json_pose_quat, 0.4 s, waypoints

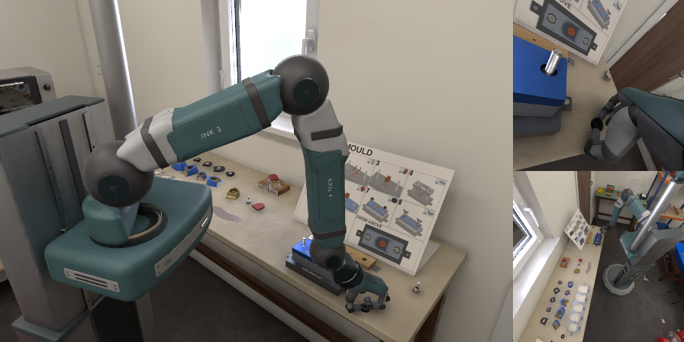R 496 247 -5, 0 0 -100, 89 46 0, 11, tips 17 28 106, 18 64 107, 6 44 72. Base. Camera 479 -449 682, -31 85 -43, 94 34 -2
{"arm": {"position": [0.496, 0.247, -0.005], "rotation": [0.001, 0.517, 0.856, 0.002], "gripper": 0.011, "thumb": [0.017, 0.028, 0.106], "index": [0.018, 0.064, 0.107], "middle": [0.006, 0.044, 0.072]}, "base": [0.000, 0.000, 0.000]}

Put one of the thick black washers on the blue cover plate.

{"arm": {"position": [0.495, 0.246, -0.006], "rotation": [0.000, 0.517, 0.856, 0.001], "gripper": 0.008, "thumb": [0.017, 0.030, 0.106], "index": [0.018, 0.062, 0.107], "middle": [0.006, 0.044, 0.069]}}
